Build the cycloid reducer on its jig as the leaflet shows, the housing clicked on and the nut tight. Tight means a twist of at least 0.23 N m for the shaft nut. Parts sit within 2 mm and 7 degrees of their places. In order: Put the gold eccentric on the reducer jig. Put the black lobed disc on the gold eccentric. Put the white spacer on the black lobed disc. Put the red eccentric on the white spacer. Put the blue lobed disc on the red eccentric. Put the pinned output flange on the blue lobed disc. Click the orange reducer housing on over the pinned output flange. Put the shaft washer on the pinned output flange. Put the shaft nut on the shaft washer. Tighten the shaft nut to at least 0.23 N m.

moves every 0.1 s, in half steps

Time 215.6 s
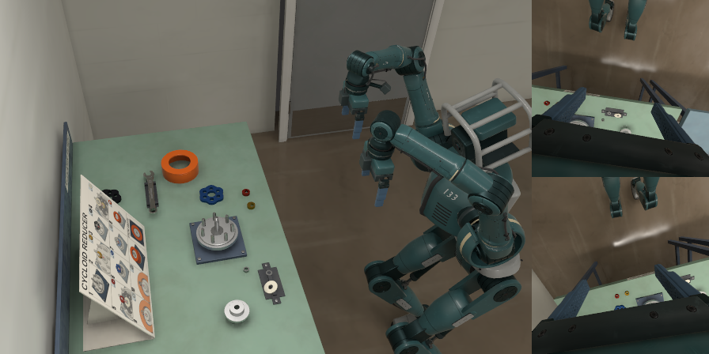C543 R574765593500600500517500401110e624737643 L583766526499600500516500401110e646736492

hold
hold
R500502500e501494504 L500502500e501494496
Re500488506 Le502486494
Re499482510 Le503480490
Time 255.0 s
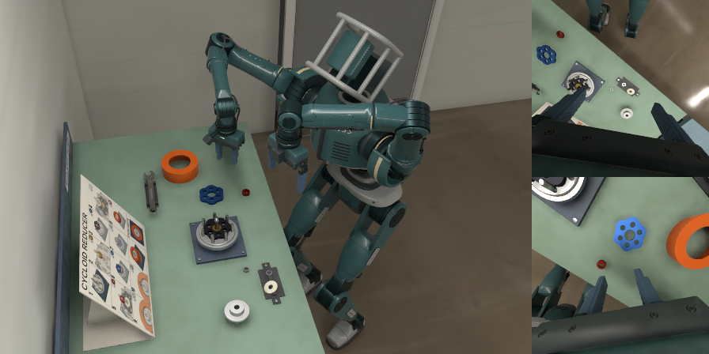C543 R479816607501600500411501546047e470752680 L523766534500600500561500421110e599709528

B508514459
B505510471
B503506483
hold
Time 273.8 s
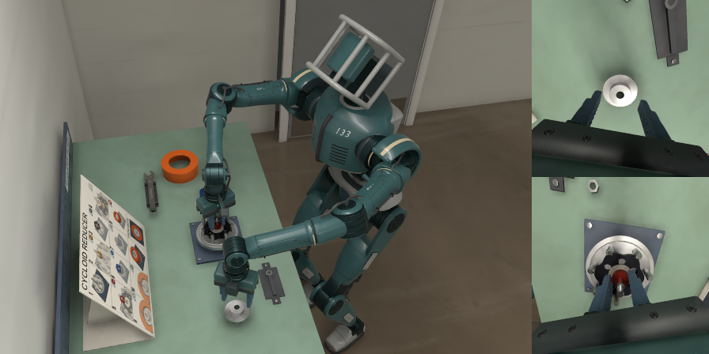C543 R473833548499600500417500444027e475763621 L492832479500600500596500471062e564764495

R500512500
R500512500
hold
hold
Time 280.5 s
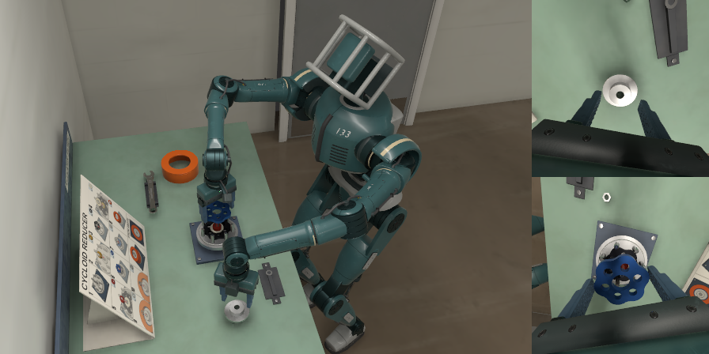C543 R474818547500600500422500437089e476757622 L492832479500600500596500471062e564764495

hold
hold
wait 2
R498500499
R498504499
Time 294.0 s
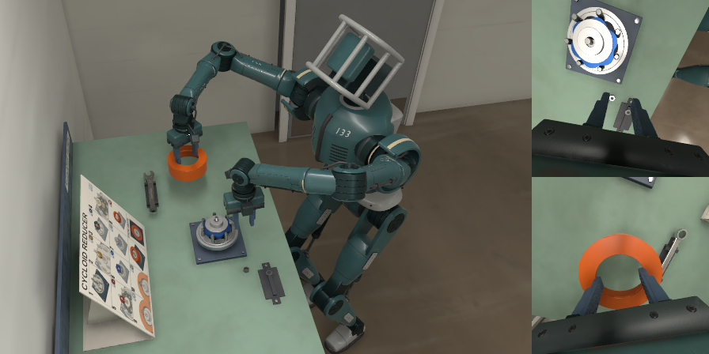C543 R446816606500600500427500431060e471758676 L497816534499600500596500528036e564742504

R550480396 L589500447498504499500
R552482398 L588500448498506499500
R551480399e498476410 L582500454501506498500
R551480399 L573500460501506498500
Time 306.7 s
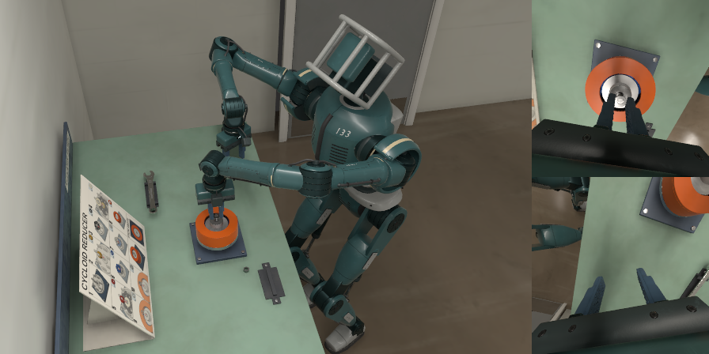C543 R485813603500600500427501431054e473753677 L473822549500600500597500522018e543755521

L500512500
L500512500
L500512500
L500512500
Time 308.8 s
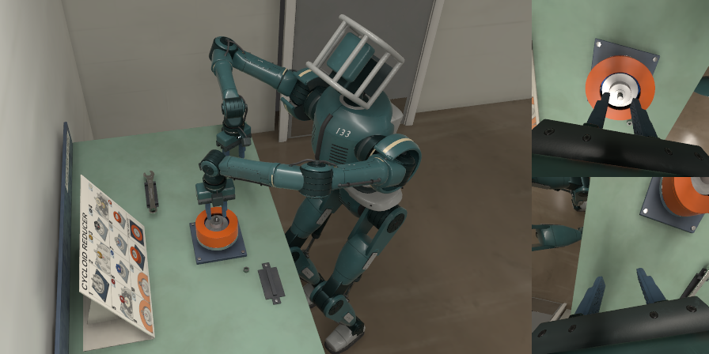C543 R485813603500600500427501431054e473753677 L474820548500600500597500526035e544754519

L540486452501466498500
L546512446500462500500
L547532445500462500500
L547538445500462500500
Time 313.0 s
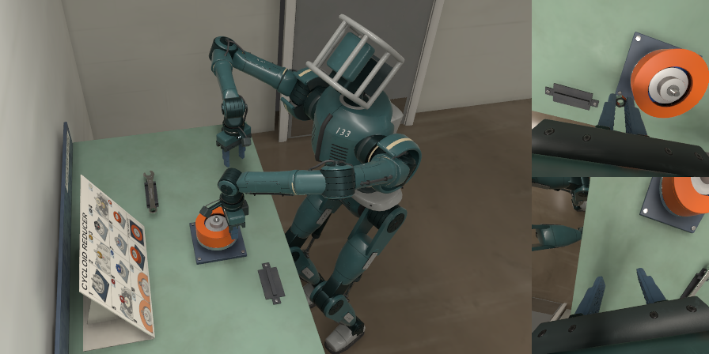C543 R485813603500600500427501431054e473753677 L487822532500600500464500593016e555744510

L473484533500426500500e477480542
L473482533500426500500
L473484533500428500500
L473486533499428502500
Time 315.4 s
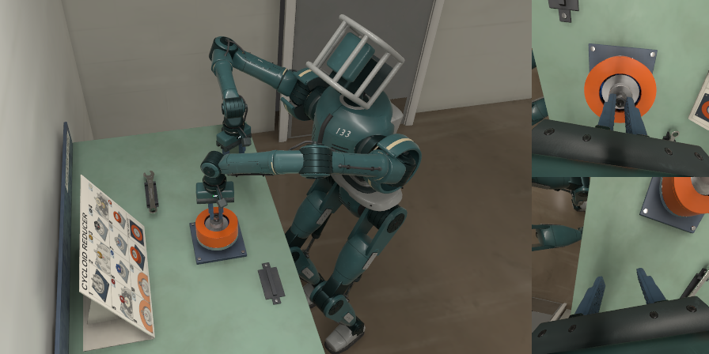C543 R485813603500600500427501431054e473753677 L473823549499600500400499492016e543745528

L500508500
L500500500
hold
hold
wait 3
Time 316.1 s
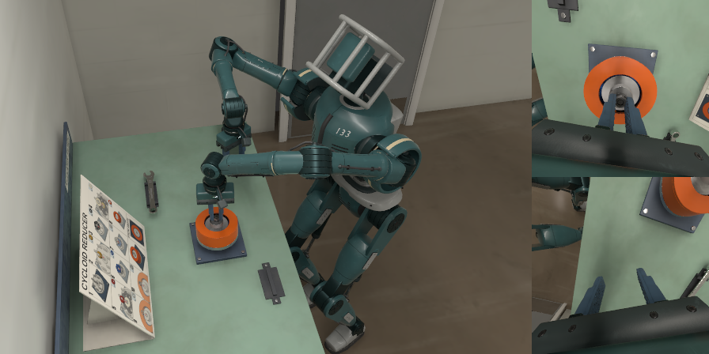C543 R485813603500600500427501431054e473753677 L473823549499600500400499492016e543746528

L499500502500546500500
L499500502500592500500
L500500500500614500500
L500500500500614500500
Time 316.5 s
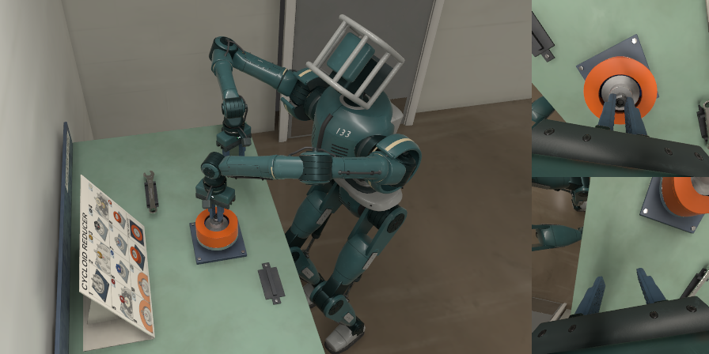C543 R485813603500600500427501431054e473753677 L473823549499600500415499552016e543748525

L499500502499614497500
L499500502498614499500
L499500502500614500500
L499500502501614498500e500512493
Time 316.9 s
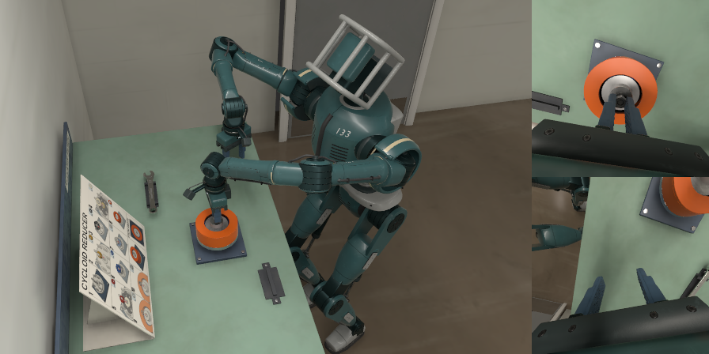C543 R485813603500600500427501431054e473753677 L473823549499600500481500598016e543752522

L499502502501614498500
L499502502500614500500
L499502502500614500500
L501502503501614498500
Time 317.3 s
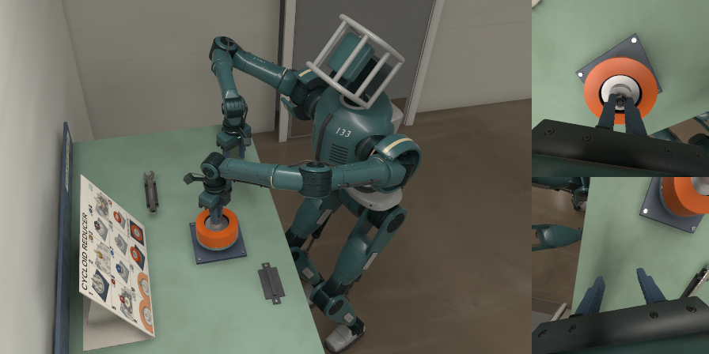C543 R485813603500600500427501431054e473753677 L473823549499600500560501580016e543755521

L501502503501614498500
L501502503501616498500
L501502503499616497500
L501502503499614497500e499506502
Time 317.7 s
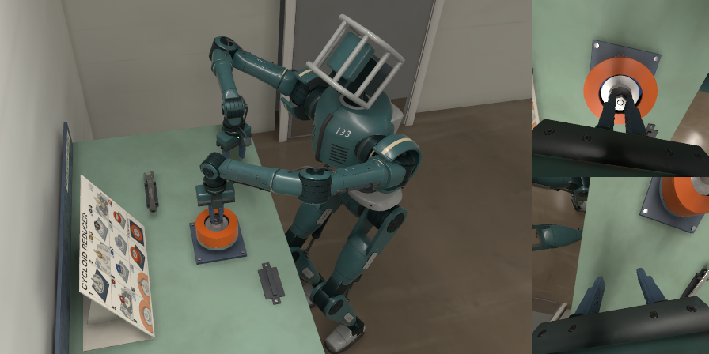C543 R485813603500600500427501431054e473753677 L473823549499600500600501510016e542759519

L501502503501614498500
L501502503501614498500
L501502503499614497500
L501502503499614497500
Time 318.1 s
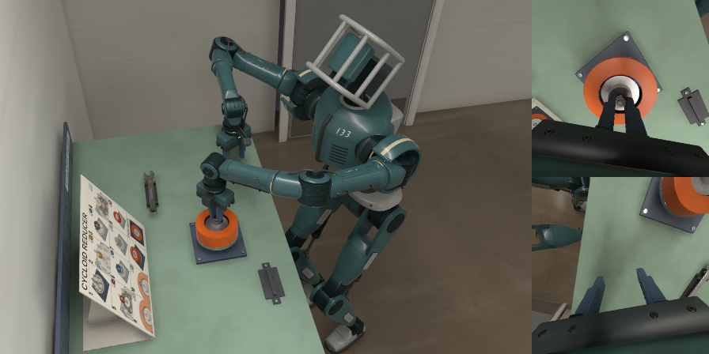C543 R485813603500600500427501431054e473753677 L473823549499600500574501433016e542761518

L501502503499616497500
L501502503499614497500
L501502503499608497500
L501502503499594497510
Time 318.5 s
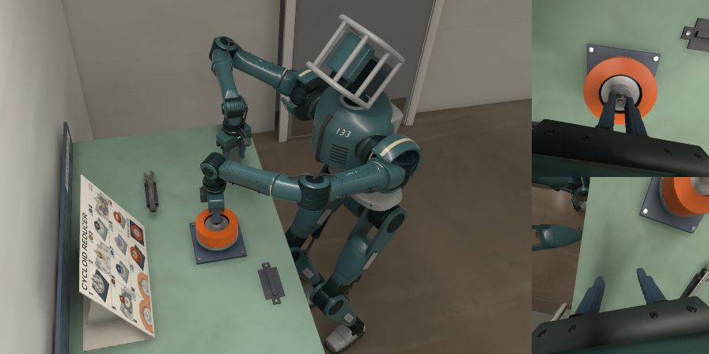C543 R485813603500600500427501431054e473753677 L473823549499600500504500400016e542763518

L501502503501558498500
L501502503500522500500
hold
L501500498498492499508
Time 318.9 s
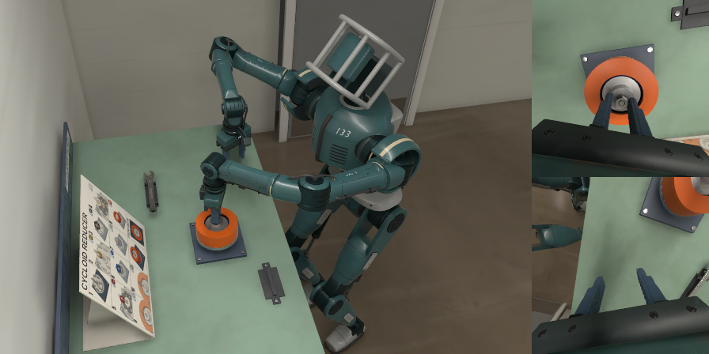C543 R485813603500600500427501431054e473753677 L473824549499600500487500401030e542764517

L501500498500454500500e498490503
L500500500500412500500
L500498500500390500500
L500498500500386500500
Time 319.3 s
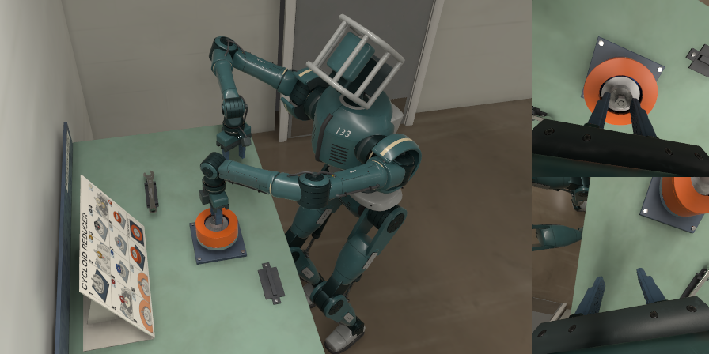C543 R485813603500600500427501431054e473753677 L473824549500600500548500412034e542762518

L500500500499386502500
L500502500499386502500
L500500500502386501500e499486504
L500498500502386501500
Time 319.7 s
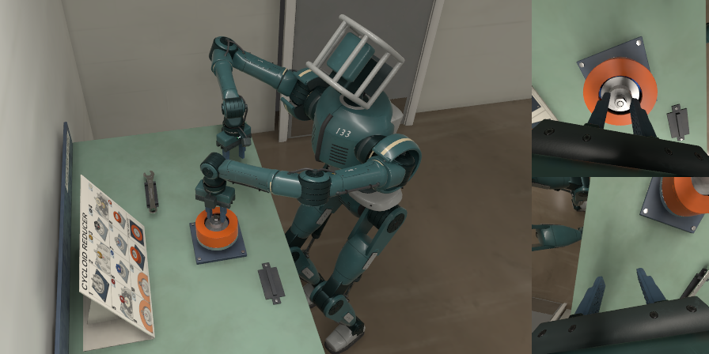C543 R485813603500600500427501431054e473753677 L473824549500600500597500476034e542760519

L500498500499386502500
L500500500499386502500
L500500500500386500500
L500500500500386500500
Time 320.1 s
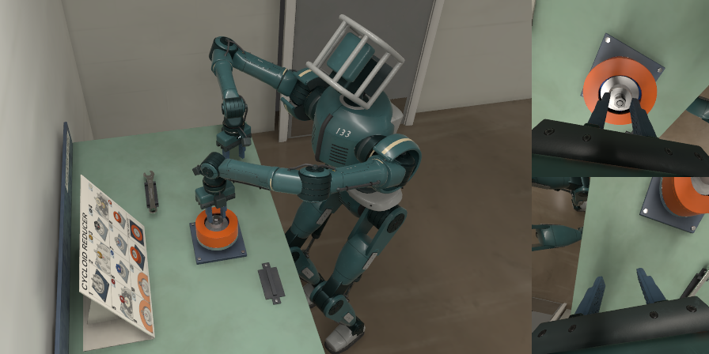C543 R485813603500600500427501431054e473753677 L473824549500600500583500555034e542758520

L500500500500386500500e502482508
L500500500499386502500
L500498500499386502500
L499500502502386501500
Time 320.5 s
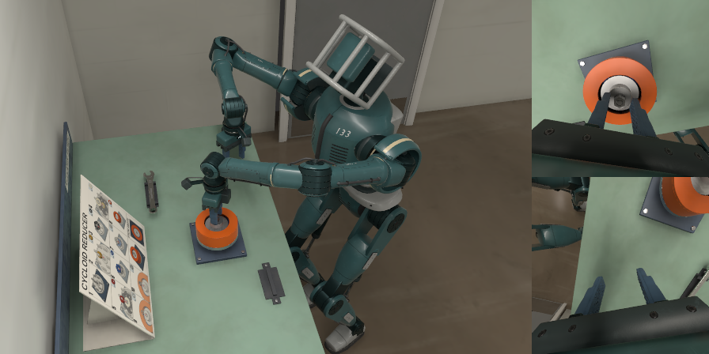C543 R485813603500600500427501431054e473753677 L473824549499600500515500599034e542754522

L500500500500386500500
L500500500500386500500
L500498500499386502500e501478513
L501498498499386502500
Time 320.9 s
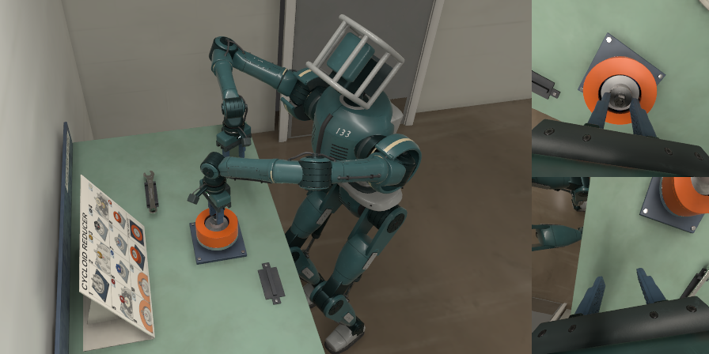C543 R485813603500600500427501431054e473753677 L473823549499600500437500578034e542751523

L500500500500386500500
L500500500500386500500
L500500500500386500500
L500498500500388500500
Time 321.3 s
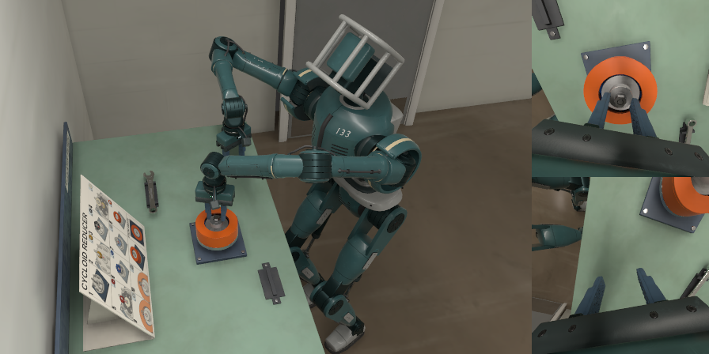C543 R485813603500600500427501431054e473753677 L473824549500600500400500506034e542748526

L500500500500404500500
L500500500499426502500e501496503
L500500500500460500500
L500500500500486500500
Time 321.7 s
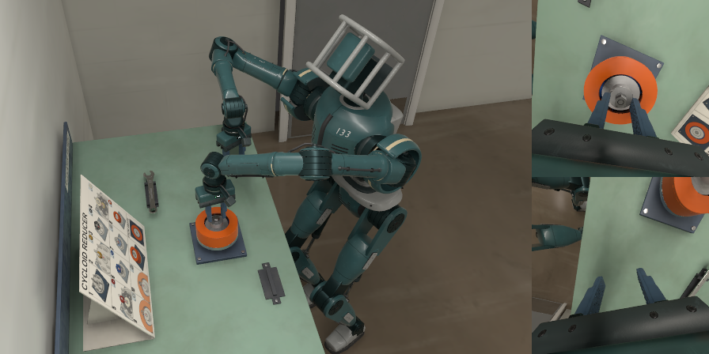C543 R485813603500600500427501431054e473753677 L473823549500600500407500462034e542746527

hold
L500500500500500500466
hold
hold
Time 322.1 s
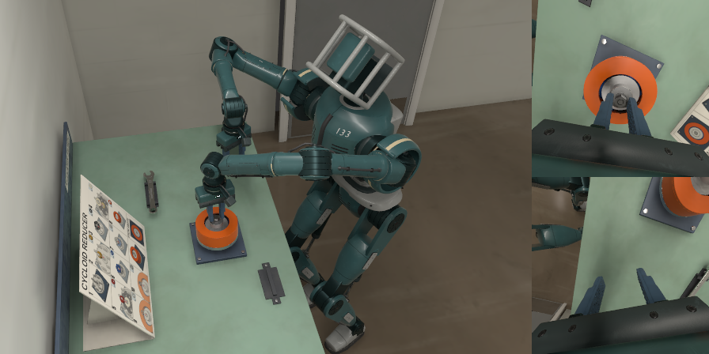C543 R485813603500600500427501431054e473753677 L473823549499600500408499462019e542746527

hold
hold
hold
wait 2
L500500500500546500500
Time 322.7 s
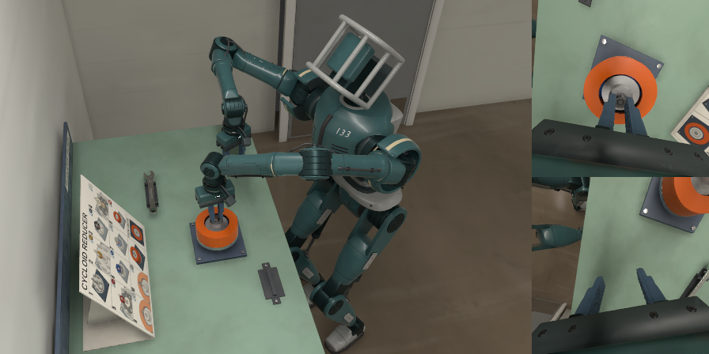C543 R485813603500600500427501431054e473753677 L473824549499600500407499462016e542746527

L500500500500592500500
L500500500500612500500
L500500500500614500500
L500500500500614500500
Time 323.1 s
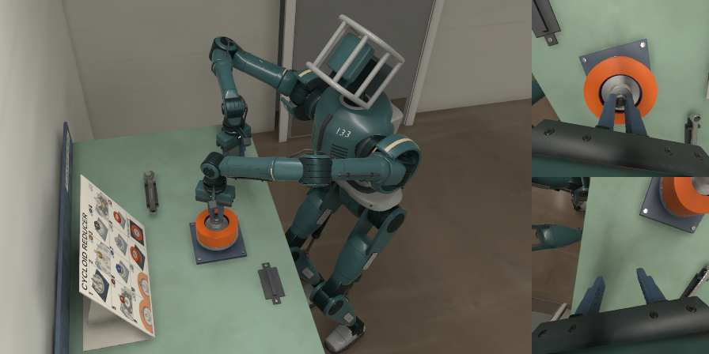C543 R485813603500600500427501431054e473753677 L473823549499600500406499534016e543750524

L500500500500614500500
L500500500501614498500
L499500502499614497500
L499502502498614499500e498512496
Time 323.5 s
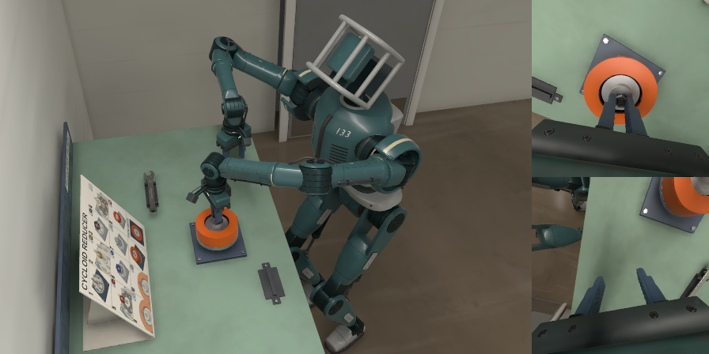C543 R485813603500600500427501431054e473753677 L474823549499600500462500592016e542754521

L499502502500614500500
L499502502501616498500
L499502502501614498500
L499502502500614500500
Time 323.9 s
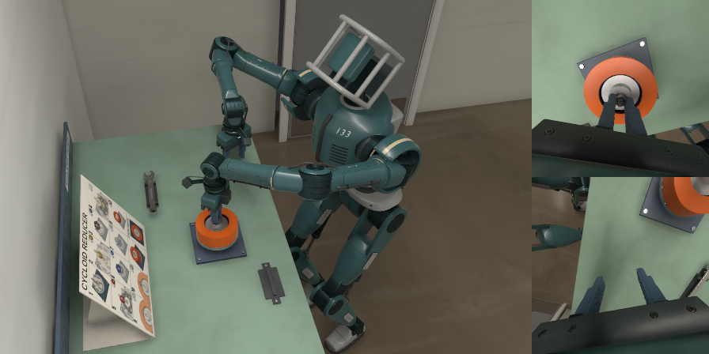C543 R485813603500600500427501431054e473753677 L474823549499600500543500591016e542757520

L499502502500614500500
L499502504501614498500
L499502504501614498500e497508501
L499502504501616498500
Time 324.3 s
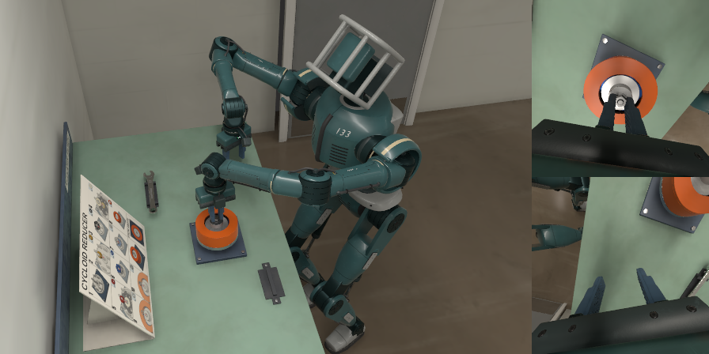C543 R485813603500600500427501431054e473753677 L473824549499600500595501530016e542760519

L499502504499616497500
L499502504499614497500
L499502504501614498500
L501502503501614498500
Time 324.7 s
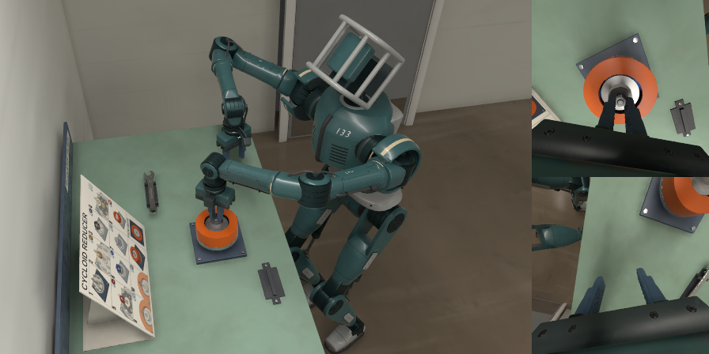C543 R485813603500600500427501431054e473753677 L473824549499600500586501449016e542762518

L502502504501616498500
L502502504499616497500
L502502504499612497500
L502502504499596497500e498500503
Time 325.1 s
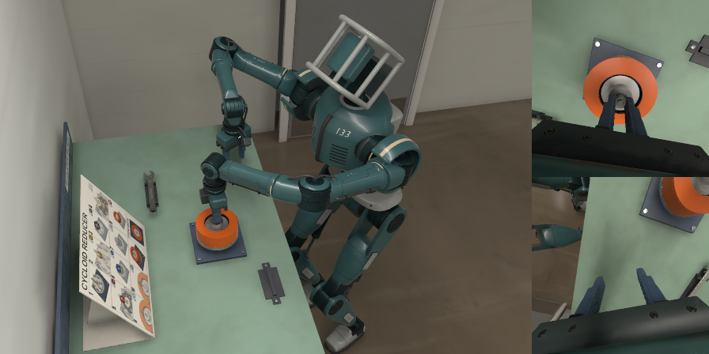C543 R485813603500600500427501431054e473753677 L473824549498600500521500402016e542764517

L502502504499574497510
L502502504499544497500
hold
hold
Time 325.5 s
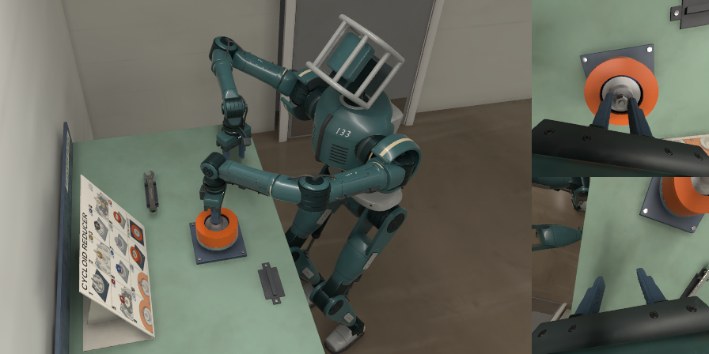C543 R485813603500600500427501431054e473753677 L473824549499600500485500401026e542764517

L501500498500492500508
L501500498500454500500
L500500500500412500500
L499500502500390500500
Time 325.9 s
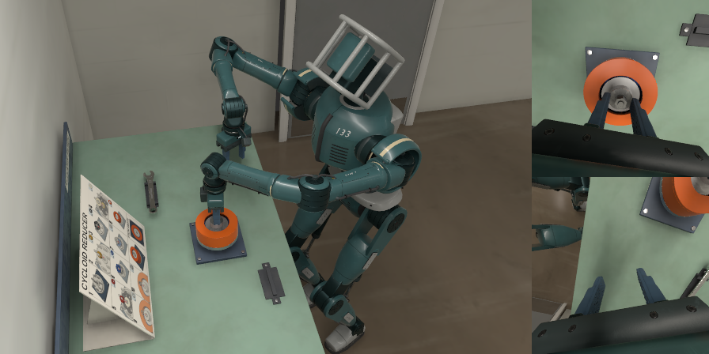C543 R485813603500600500427501431054e473753677 L473824549499600500517500401034e542764518

L500500500500386500500
L498500499499386502500
L500500500499386502500
L500500500500386500500
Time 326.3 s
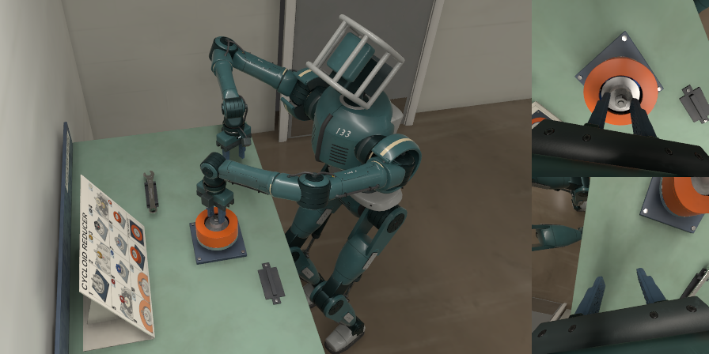C543 R485813603500600500427501431054e473753677 L473824549499600500584500446034e542762518

L500500500500386500500e501484506
L500500500499386502500
L500498500499386502500
L500500500502386501500
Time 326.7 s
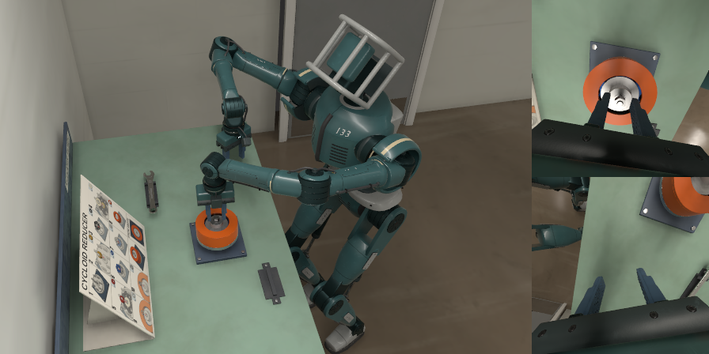C543 R485813603500600500427501431054e473753677 L473824549500600499597501526034e542760519

L500500500502384501500
L500500500499384502500
L500500500499386502500
L500500500500386500500e502482508
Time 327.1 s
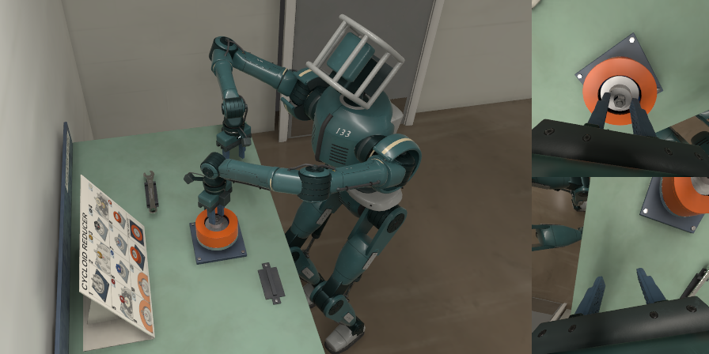C543 R485813603500600500427501431054e473753677 L473824549499600500545501589034e542758520

L500500500500386500500
L500498500500386500500
L500500500499386502500
L500500500499386502500
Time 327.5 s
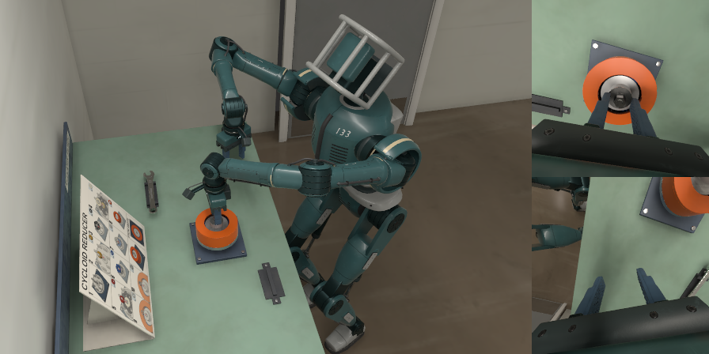C543 R485813603500600500427501431054e473753677 L473824549499600500464500593034e542754522

L500500500500386500500
L500500500500386500500
L500498500500386500500e500480514
L500498500500386500500
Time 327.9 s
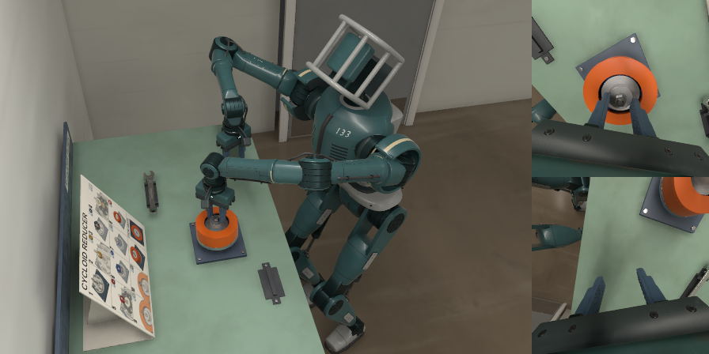C543 R485813603500600500427501431054e473753677 L473824549500600500407500537034e542751524

L500500500499390502500
L500500500499404502500
L500500500500426500500
L500500500500458500500
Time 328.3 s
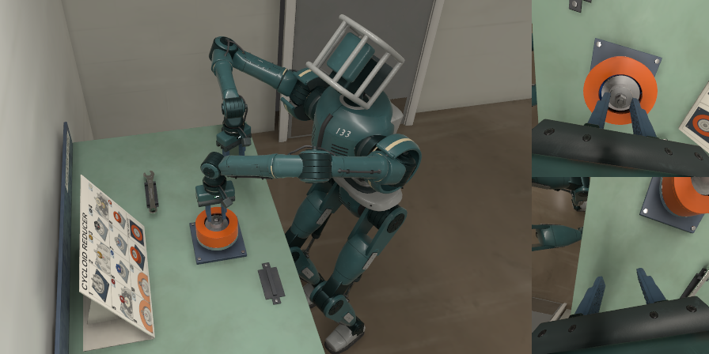C543 R485813603500600500427501431054e473753677 L473824549499600500405499469034e542748526

hold
hold
L500500500500502500466
hold
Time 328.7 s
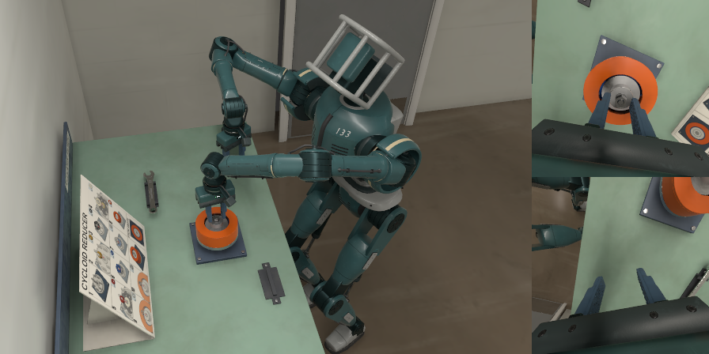C543 R485813603500600500427501431054e473753677 L473824549499600499407499463028e542747527

hold
hold
hold
hold
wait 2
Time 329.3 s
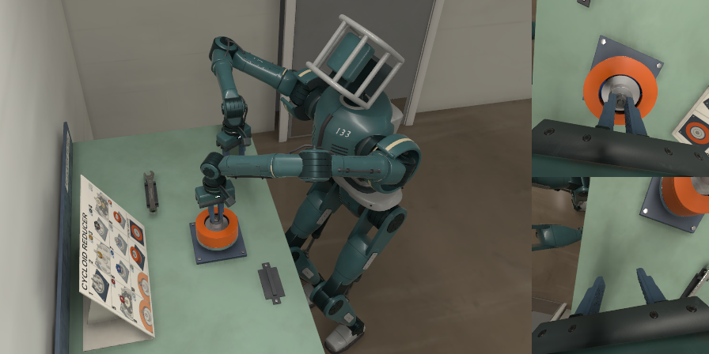C543 R485813603500600500427501431054e473753677 L473824549499600499407499463016e542747527

L500500500500546500500
L500500500501592498500
L500500500501612498500
L500500500500612500500
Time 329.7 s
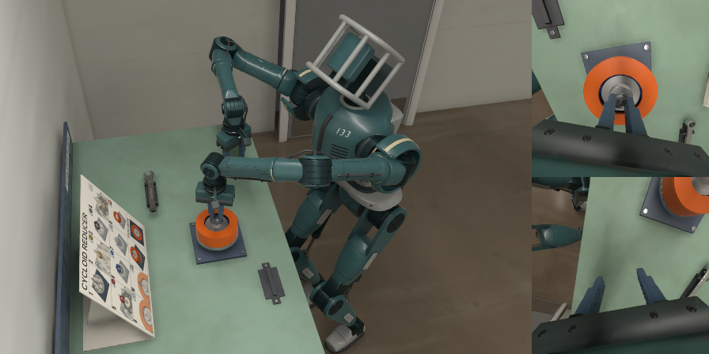C543 R485813603500600500427501431054e473753677 L473824549499600500403499525016e542750525

L500500500501614498500e499514490
L500500500501614498500
L500500500500614500500
L499500502500614500500
